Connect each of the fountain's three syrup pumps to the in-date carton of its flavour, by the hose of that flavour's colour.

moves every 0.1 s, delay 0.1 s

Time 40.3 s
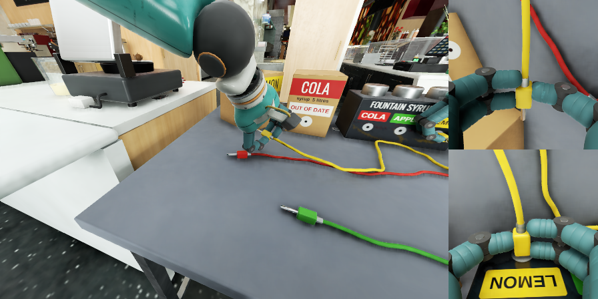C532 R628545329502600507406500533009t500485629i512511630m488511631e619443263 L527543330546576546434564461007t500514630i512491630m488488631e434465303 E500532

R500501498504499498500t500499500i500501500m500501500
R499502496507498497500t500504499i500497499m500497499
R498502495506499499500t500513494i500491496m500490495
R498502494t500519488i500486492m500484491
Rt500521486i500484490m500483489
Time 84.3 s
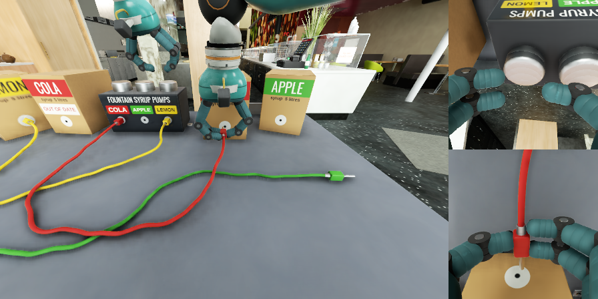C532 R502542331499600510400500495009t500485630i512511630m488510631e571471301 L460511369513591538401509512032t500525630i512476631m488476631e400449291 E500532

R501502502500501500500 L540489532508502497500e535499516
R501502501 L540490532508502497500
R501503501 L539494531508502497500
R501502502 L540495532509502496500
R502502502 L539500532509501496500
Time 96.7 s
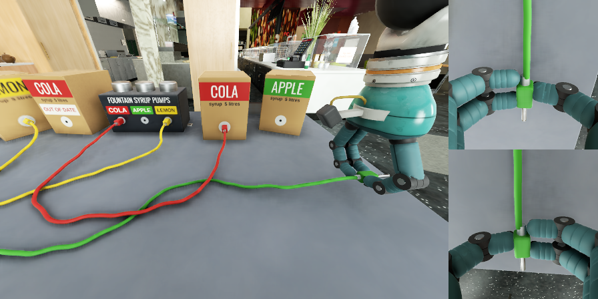C532 R558543293514599490496511599009t500485629i512511630m488511630e618468277 L384543272487599501490500401009t500515629i512489630m488489631e364439219 E500532

R507484473493493499500 L501483482500494500500
R504490483495495500500 L500489488500496500500
R502495492 L500495494
R501499497
hold
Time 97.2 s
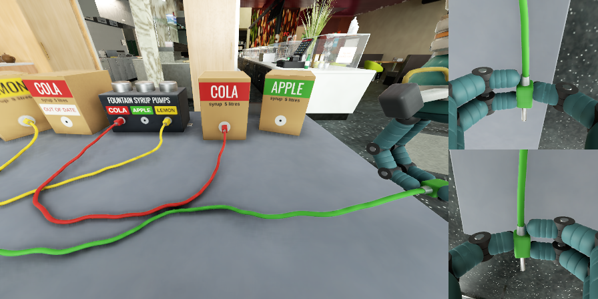C532 R561535280516597482484520597009t500485629i512511630m488511630e622463272 L385535263487599501499500400009t500515629i512489630m488489631e367435206 E500532

hold
hold
R499490502499499501500i500483490 L502484504499504498500
R498480504497498504500 L505469510498509497500e502502490
R496477511496497507500 L513469523498516497500e496506508
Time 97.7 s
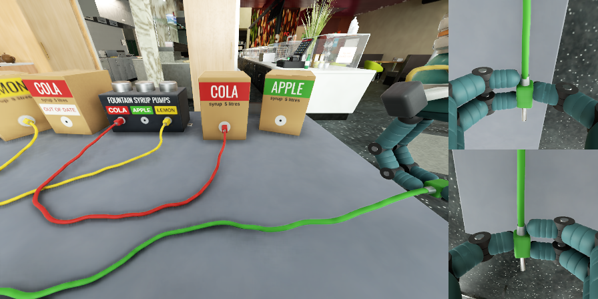C532 R561532281515597481483521596009t500485629i512511630m488511630e623461271 L385530264489599500494499400009t500515629i512489630m488489631e367436204 E500532

R493481519496495508500 L522478535498521496500
R489487526498491507500 L528485541499523497500
R486492528501487506500 L531489541500523499500i500516489
R485493526504485503500e487498515 L532490541501522500500
R485493524506483501500 L532492541502522500500
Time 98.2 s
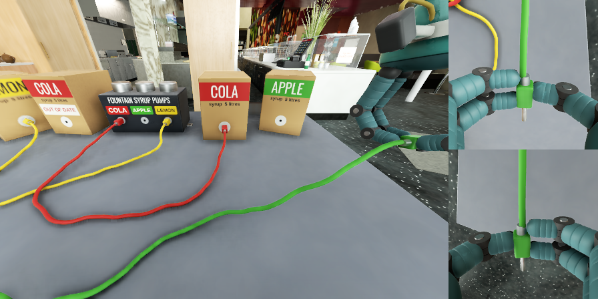C532 R556524291506598479468522592009t500485629i512511630m488511630e620459274 L397521281493600501460498408009t500515629i512489630m488489631e364438221 E500532

R484495525507482501500 L532495542502522500500
R484499527506482502500 L532498542501522499500
R484503526505482502500 L532502541501522499500
R484507525505482502500 L532506541501522500500
R485513524505484501500i500483489 L531513540501521501500e519507548
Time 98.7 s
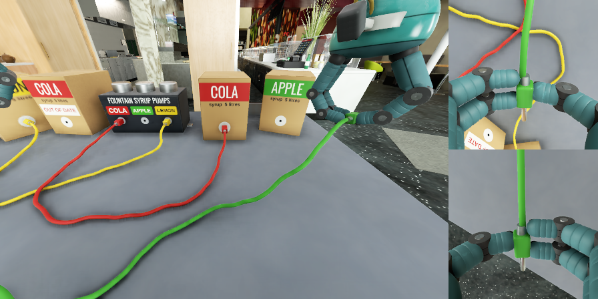C532 R548523305508599492439511578009t500485629i512511630m488511630e612460282 L415519304495600505426500433009t500515629i512489630m488489631e367442249 E500532

R487518522504485501500 L530518539501521500500
R488521521504485502500 L529521539501520500500
R488522521504486502500 L528524537501520500500
R488523520503486501500 L527525537501520500500
R488522520503486501500 L526525536501520500500
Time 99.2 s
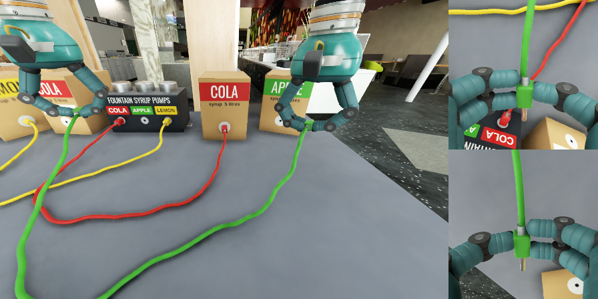C532 R541533318506600501418504558009t500485629i512511630m488511630e605466288 L431529326498600507406500466009t500515629i512489630m488489631e380449274 E500532

R490521519502486502500 L524526532501520500500
R493519516502487501500e491507504 L520525527502518501500
R496514511502491501500 L513519520502514501500
R498508507501495501500 L506513512501509500500
R500505503 L502507505500504500500
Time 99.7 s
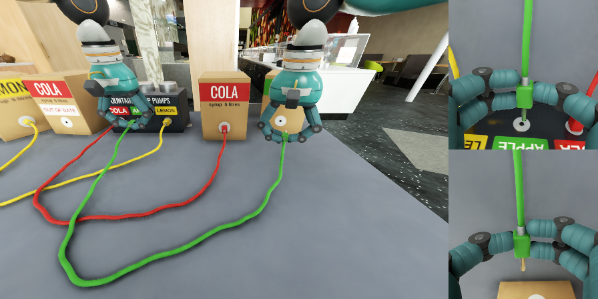C532 R537544328504600506407501537009t500485629i512511630m488511630e599472291 L443543342499600508400499500009t500515629i512489630m488489631e393459288 E500532

R500501501i500483488
hold
hold
L497502505501501499500i500517488m500515491
L494504510
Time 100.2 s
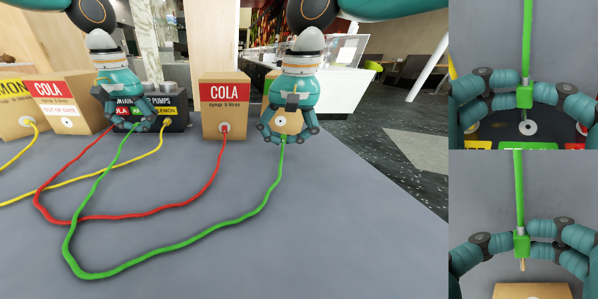C532 R537545329503600506406501535009t500485629i512511630m488511630e599473291 L443545343500600508400500504009t500515629i512489630m488489631e394460289 E500532

L495504510501501500500
L499501508
L501499506
L501499506
L500500507
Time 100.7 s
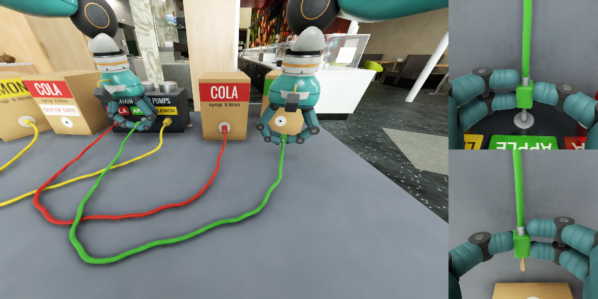C532 R537545328503600506406501535009t500485629i512511630m488511630e599473291 L442546348500600509400500505009t500515629i512489630m488489631e396462290 E500532

L499500508
L500499506
hold
hold
Rt500518489i500482487m500486492
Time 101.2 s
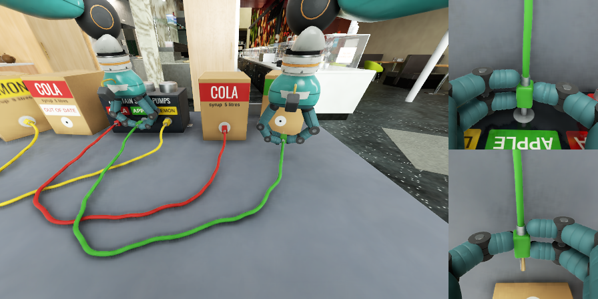C532 R537545328503600506406501535009t500485629i512511630m488511630e599473291 L442546350500600509400500505009t500515629i512489630m488489631e397463290 E500532

hold
hold
hold
L500499508e505498504
L499499515e509500506
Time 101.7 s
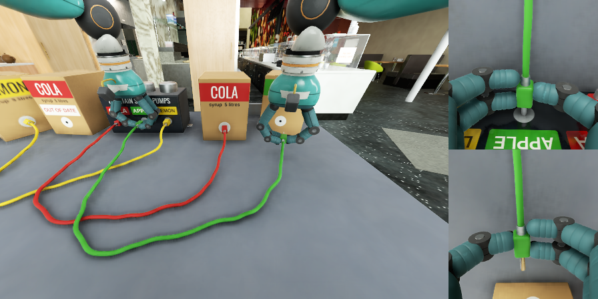C532 R537545329503600506406501535009t500485629i512511630m488511630e599473291 L442546350500600509400500505009t500515629i512489630m488489631e397463290 E500532

L500499516e509502506
L500498515e508501505
R500501501500499500500 L499498515t500481487i500515491m500516490
L499497513
R500501501500500500500
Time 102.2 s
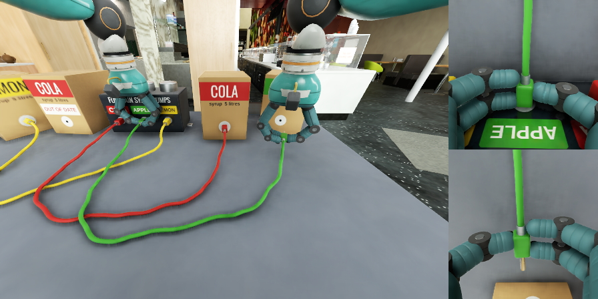C532 R537544329503600507406501534009t500485629i512511630m488511630e599472291 L442546355500600508400500506009t500515629i512489630m488489631e401463293 E500532

L499497509
L499498505
L499498500
L500499498
L500499497
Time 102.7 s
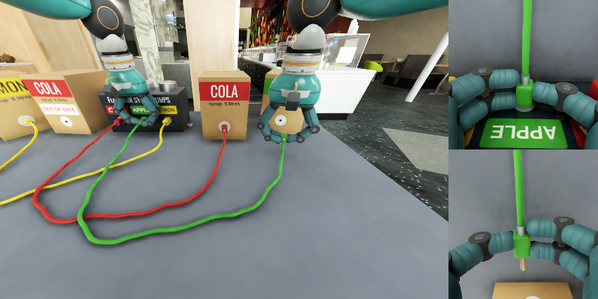C532 R537544329503600507406501535009t500485629i512511630m488511630e599472291 L442546354500600510400500506009t500515629i512489630m488489631e400462292 E500532

hold
hold
L500499499500500500500
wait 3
L500500499t500484489i500514492m500514491
Lt500493496i500506497m500506497
Lt500501500i500499500m500500501
Lt500502500i500498500m500498500
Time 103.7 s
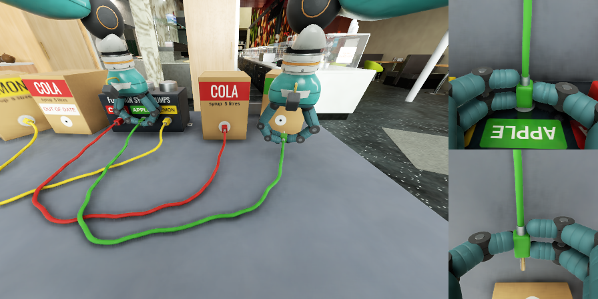C532 R537544329503600507406501535009t500485629i512511630m488511630e599472291 L442546354500600510400500505009t500515629i512489631m488489631e399462292 E500532

Ri500482486 Lt500503500i500496500m500497500
Lt500504500i500495500m500496499
Lt500508500i500491500m500490499
Lt500505500i500493500m500492499
hold
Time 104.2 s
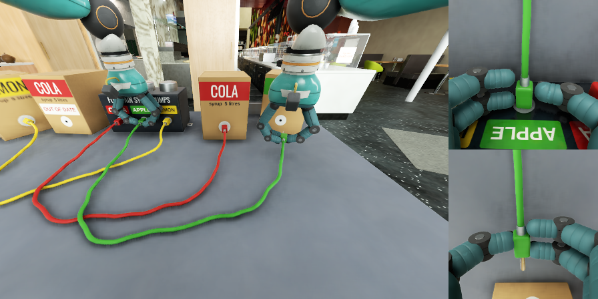C532 R537544329503600507406501535009t500485630i512511630m488511630e599472291 L442546354500600510400500505019t500520630i512483631m488484631e399462292 E500532

hold
hold
hold
R500499500 L500499500t500501500i500498500m500498500
R500493503 L500489496
R501484507 L500476492499499500500i500498500m500499500
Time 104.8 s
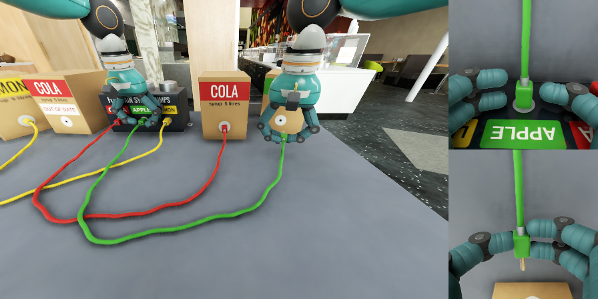C532 R537544329503600507406501535009t500485630i512511630m488511630e599472291 L442545353500600510400500505029t500523630i512478631m488477630e399462292 E500532

R502484517500501501500 L499470484t500501500
R504491528499502501500 L500471475
R504503529 L500475471
R503511524501501500500 L500480472
R503513517 L500486478
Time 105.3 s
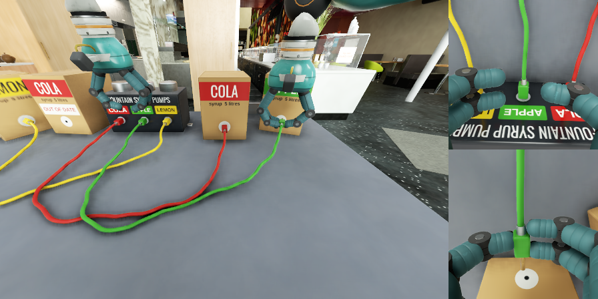C532 R538540340502600506407500537009t500485630i512511630m488511630e596471293 L442531342500600510400500504031t500524629i512477631m488477631e392454286 E500532

R502510511501501500500 L500490486e493490492
R501506505 L500494493
hold
L500501500500501500500
Ri500481485m500486493
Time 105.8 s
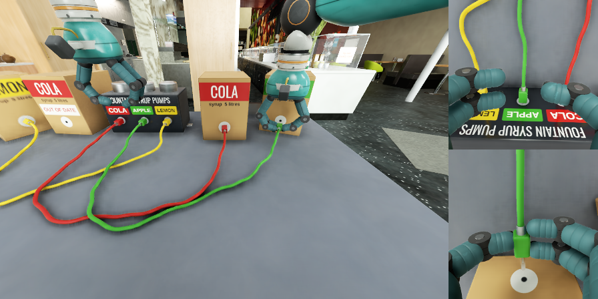C532 R539544344502600507407500538009t500485630i512511630m488511630e594473294 L441527337500600509400500504031t500524630i512477631m488477631e388450283 E500532

hold
hold
hold
L500500501
hold
hold
